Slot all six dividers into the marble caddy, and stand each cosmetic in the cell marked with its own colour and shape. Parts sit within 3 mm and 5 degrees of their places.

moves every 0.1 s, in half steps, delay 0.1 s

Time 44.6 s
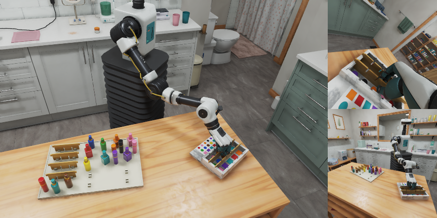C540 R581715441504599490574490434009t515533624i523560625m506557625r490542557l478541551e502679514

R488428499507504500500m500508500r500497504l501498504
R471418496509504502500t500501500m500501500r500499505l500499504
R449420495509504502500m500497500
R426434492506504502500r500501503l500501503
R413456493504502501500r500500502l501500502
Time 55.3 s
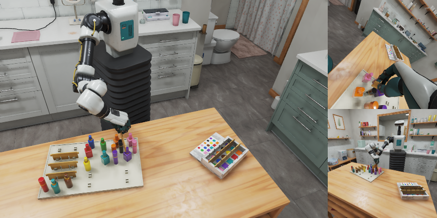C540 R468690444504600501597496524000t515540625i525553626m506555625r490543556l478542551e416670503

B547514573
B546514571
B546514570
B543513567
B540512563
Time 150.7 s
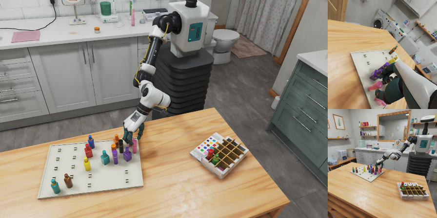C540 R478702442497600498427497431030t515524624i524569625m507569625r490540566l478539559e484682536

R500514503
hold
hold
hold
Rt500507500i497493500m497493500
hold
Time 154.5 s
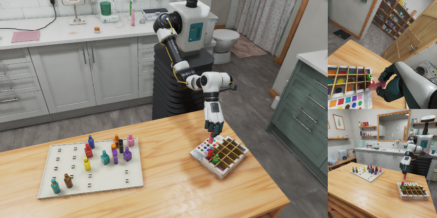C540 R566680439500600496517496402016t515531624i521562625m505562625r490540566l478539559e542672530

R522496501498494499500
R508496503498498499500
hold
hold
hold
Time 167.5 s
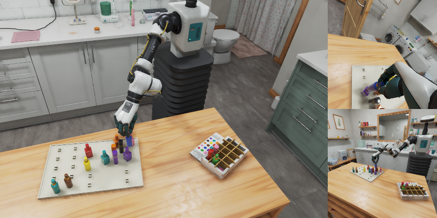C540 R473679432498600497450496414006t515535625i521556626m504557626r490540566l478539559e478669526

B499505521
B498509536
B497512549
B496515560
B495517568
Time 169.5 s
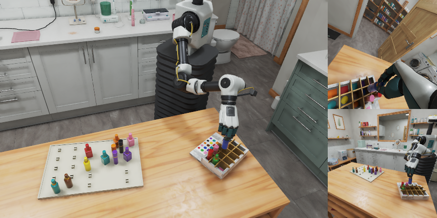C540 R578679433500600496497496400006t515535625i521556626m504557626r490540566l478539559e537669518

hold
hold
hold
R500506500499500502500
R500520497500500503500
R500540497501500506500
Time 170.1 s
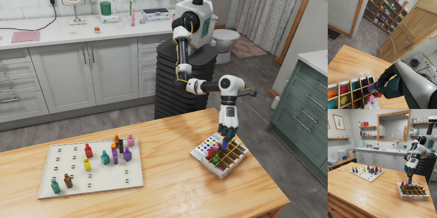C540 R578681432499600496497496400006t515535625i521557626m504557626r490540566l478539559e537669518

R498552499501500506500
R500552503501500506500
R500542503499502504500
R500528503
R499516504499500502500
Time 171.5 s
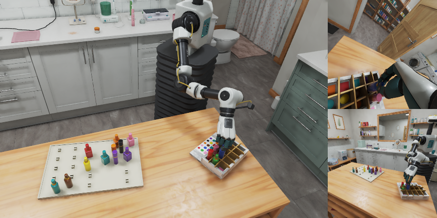C540 R578695431494600497497497400006t515535625i521557626m504557626r490540566l478539559e539674521

hold
R499506504
R499516504
R500524503
R499524502
R500522503
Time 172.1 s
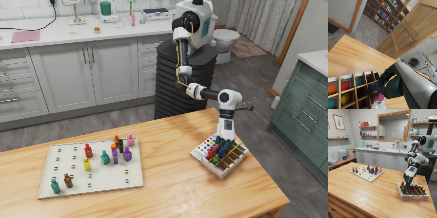C540 R578698431494600497497497400006t515535625i521557626m504557626r490540566l478539559e539675522

R499518504
R499512504
R499506504
R500500503
hold
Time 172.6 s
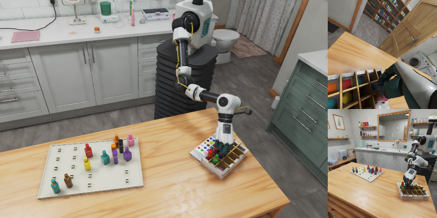C540 R578703431494600497497497400006t515535625i521557626m504557626r490540566l478539559e539677524

hold
hold
Rt500501500i500500499m500500499
Rt500501500i500499500m500499500
Rt500498500i500502500m500502500
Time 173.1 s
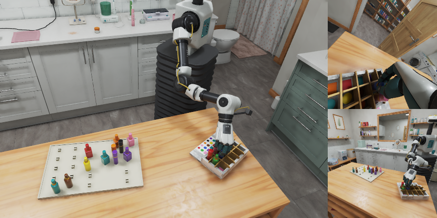C540 R578704431494600497497497400007t515535625i521557626m504557626r490540566l478539559e539677524

Rt500496499i499504500m500504500
Rt500491499i500510500m500510500
Rt500493500i501508500m501508500
Rt500497500i503504500m501504500
Rm502500500
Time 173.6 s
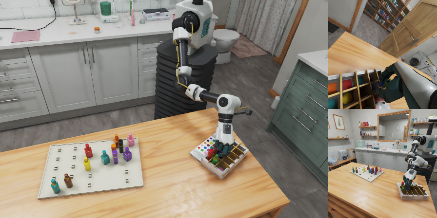C540 R578704431494600497497497400024t515527625i521566626m505566626r490540566l478539559e539677524

hold
hold
R499488502
R499474502500498500500
R494456495500492500500
R480444483500484497500
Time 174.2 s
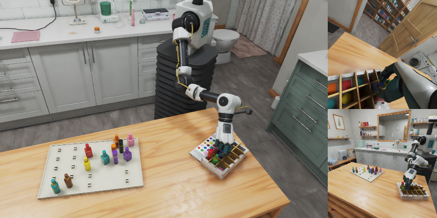C540 R578702431494600497498497400023t515528625i523566626m506565626r490540566l478539559e539676523

R467446468500476493500
R458464456500472493500
R460482460499476494500
R472490471499482494500
R485494486500490497500
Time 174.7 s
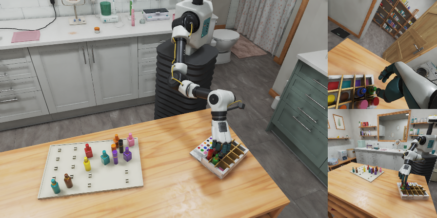C540 R570692423499600496517497401023t515528625i523566626m506565626r490540566l478539559e529667517

R495494496
hold
R500496503
hold
hold
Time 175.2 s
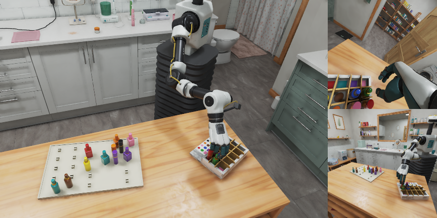C540 R569692420500600496521496402023t515528625i523566626m506565626r490540566l478539559e527666516

B500498492
B501494479
B502490464
B503487451
B503485440
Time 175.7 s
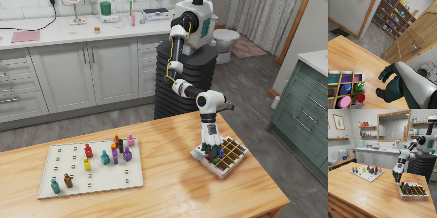C540 R556692418500600496515496401023t515528625i523566626m506565626r490540566l478539559e520666515

B503482432
B503481428
B503481427
B503482429
B503483435
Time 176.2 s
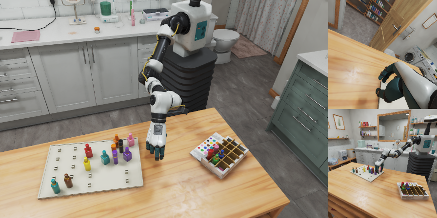C540 R500692416499600496490496401023t515528625i523566626m506565626r490540566l478539559e489666520

B503485443
B502488455
B502492469
B501496484
hold
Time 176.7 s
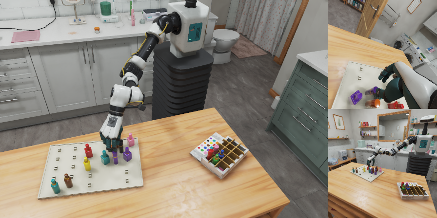C540 R457692425499600497471496404023t515528625i523566626m506565626r490540566l478539559e467666529

hold
hold
hold
hold
hold
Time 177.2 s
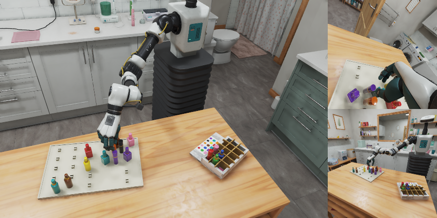C540 R456692426499600497471496405023t515528625i523566626m506565626r490540566l478539559e467666529

hold
hold
hold
hold
R505504506t500496500i501504500m500504500
R510514507
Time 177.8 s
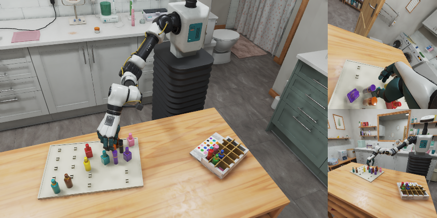C540 R456692425499600497470496405023t515528625i523566626m506565626r490540566l478539559e467666529

R510532507
R506542505
R502544504500498500500
R500536503
R500524503
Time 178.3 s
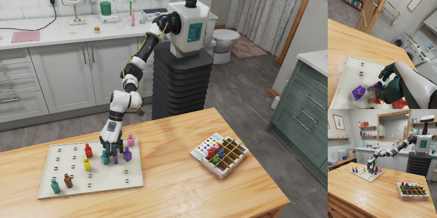C540 R458702426499600497471497404030t515524625i524570626m506569626r490540566l478539559e468669531

R502514504
hold
hold
R500496503
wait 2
Rt501507500i497492500m498493500
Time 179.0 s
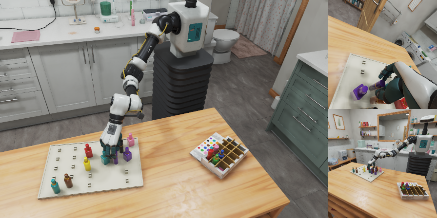C540 R457705426499600497471496404030t515524625i524570626m506569626r490540566l478539559e468670531

hold
Rt501506500
hold
Rt500503499i499499499
Rt500504499
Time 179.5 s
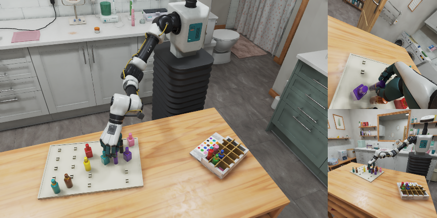C540 R458705426499600497471496404018t516530625i521563626m504563626r490540566l478539559e468670531

Rt500505498i499499498
Rt500506498i500497498m499499499
Rm499498498
Rt500505499i501495499
hold
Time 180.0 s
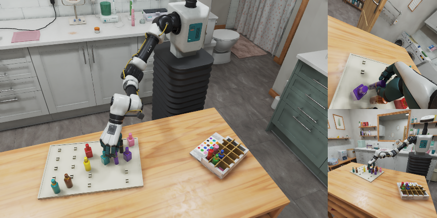C540 R458705426499600497471496404016t516532624i521563625m503562625r490540566l478539559e468670531

hold
R503480502500498500500
R503458502500494500500
R508428503500488500500
R517408508500482500500
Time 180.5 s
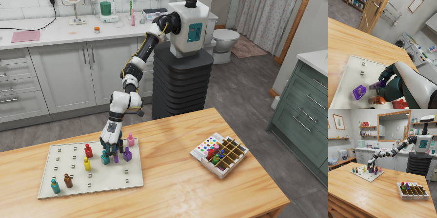C540 R458700426499600497474497403016t515531624i522562625m503562624r490540566l478539559e468669531

R540402513498472499500
R563412519500466500500
R585438523500462500500
R598460526500460500500
R607480527500458500500
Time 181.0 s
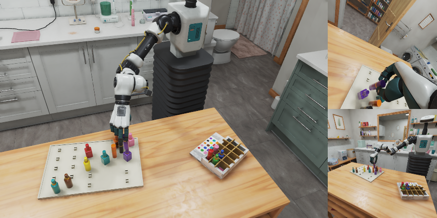C540 R472681430500600496501496400016t515531624i522562625m503562624r490540566l478539559e463664530

R611492528501458498500
R611496528501460498500
R613496529501460498500
R611496528500460500500
R611496528500460500500
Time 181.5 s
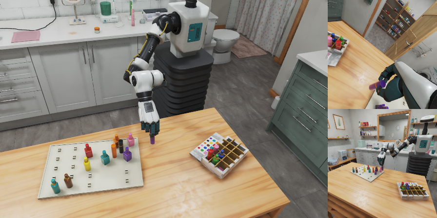C540 R500680437501600497537497407016t515531624i522562625m503562624r490540566l478539559e472670529

R611496528500460500500
R611496528500460500500
R613496529501460498500
R613496529501458498500
R612496531500458500500
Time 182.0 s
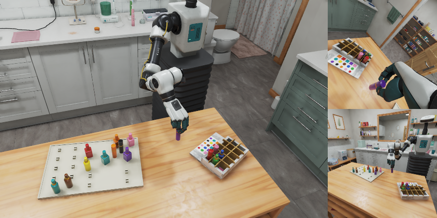C540 R529680443502600497567497426016t515531624i522562625m503562624r490540566l478539559e492676525

R610496530500460500500
R611496528500462500500
R611496528500460500500
R610496530500460500500
R610496530500460500500
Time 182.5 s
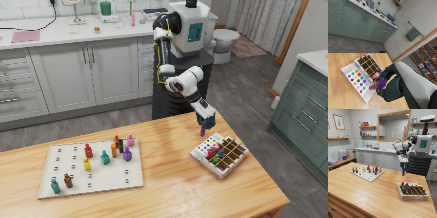C540 R558680450503600498589497455016t515531624i522562625m503562624r490540566l478539559e516675524

R611496528500460497500
R608496529498460499500
R602496527500464500500
R589496524500468500500
R566496519500476500500
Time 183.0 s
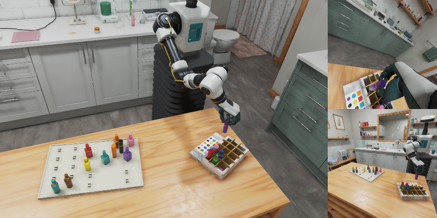C540 R585680457503600500599497487016t515531624i522562625m503562624r490540566l478539559e537668524

R542496514498484499500
R520496507
R508496503
hold
hold
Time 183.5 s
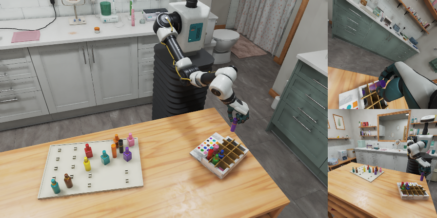C540 R593680458504600500600496497016t515531624i522562625m503562624r490540566l478539559e544664525

hold
hold
hold
R499498504
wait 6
R502508504499500502500
R503522502
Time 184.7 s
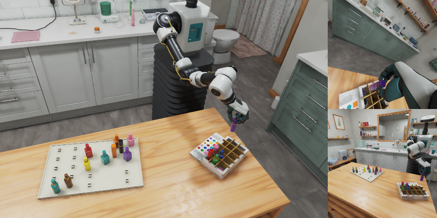C540 R593680458504600499600496497016t515531624i522562625m503562624r490540566l478539559e544664525

R505542504498500503500
R502554504496500505500
R501556506496500505500
R502544504495500504500
R502528504
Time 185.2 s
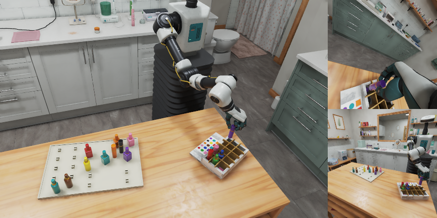C540 R593693458500600497600500497016t515531624i522562625m503562624r490540566l478539559e544669529

R502516504
R500506503499500502500
hold
hold
hold
R500500500
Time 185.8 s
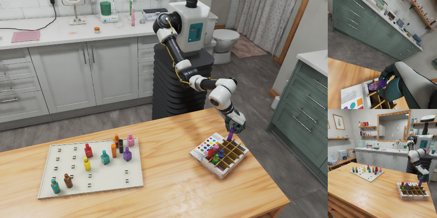C540 R593696458499600496600501497016t515531624i522562625m503562624r490540566l478539559e544670529

R501504498
R501508498
R502512501
R500520503
R500524503
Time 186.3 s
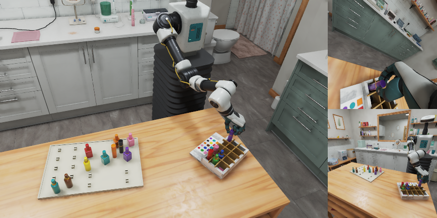C540 R593699458499600496600501497016t515531624i522562625m503562624r490540566l478539559e544669529

R500522503
R500518503
R500512503
R502506504
R502502504
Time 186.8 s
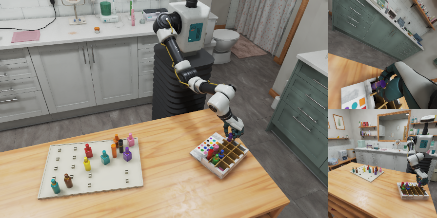C540 R593704458499600496600501497016t515531624i522562625m503562624r490540566l478539559e543671530

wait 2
Rt500500501i499500501m501500501
Rt499500500i500500501m500500501
Rt500499500i500501500m500501500
R500494503t500497499i500503499m499503499
R500482503t500496499i500505499m499505499
R496464502500504500500t500496500i500504500m500504500
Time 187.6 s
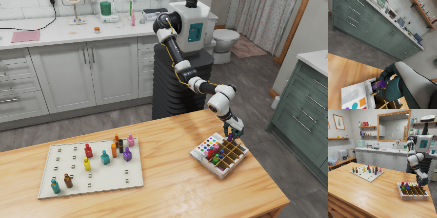C540 R593704458499600496600501497020t515529624i521565625m503564624r490540566l478539559e543671530

R476446499500514500500t500497500i501502500m502503500
R448438493500522500500i502501501m502502501
R418452489500530497500t500498500i502501500m502502500
R396472485500536497500i501501500
R385488484501538498500m501501500
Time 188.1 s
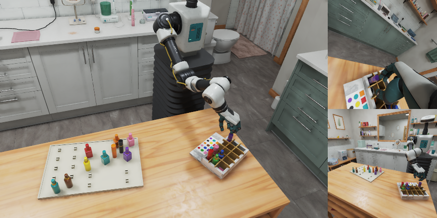C540 R584693456500600496599500483028t515525624i523568625m505569625r490540566l478539559e538674530

R384492481500536500500
R386496482500536500500
R388498483501536498500
R386498485501538498500
R386496482500538500500
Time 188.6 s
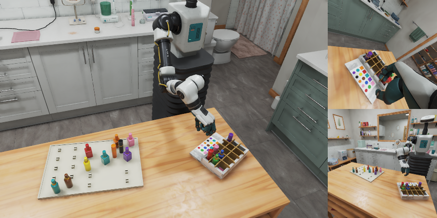C540 R554692451500600496588499452030t515524624i523569625m506570625r490540566l478539559e515682530

R388496483500536500500
R388496483498536499500
R386498482498536499500
R386496482498536499500
R388496483500536500500
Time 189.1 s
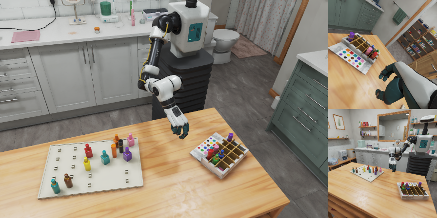C540 R524692446500600496567497426030t515524624i523569625m506570625r490540566l478539559e487681532

R388496483500536500500
R386496482500536497500
R386496482500538497500
R386496485500538500500
R388496483500536500500
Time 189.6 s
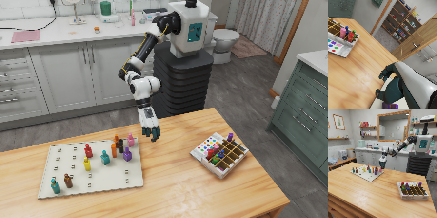C540 R494692441500600497540497408030t515524624i523569625m506570625r490540566l478539559e463671537

R386496482498536499500
R388496483498536499500
R396496485500534500500
R411496486500530500500
R436496489500522500500
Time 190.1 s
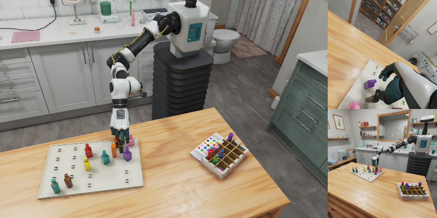C540 R463692436500600497506497400030t515524624i523569625m506570625r490540566l478539559e449658541

R459498494500514500500
R480496500
R493496502499502502500
hold
hold
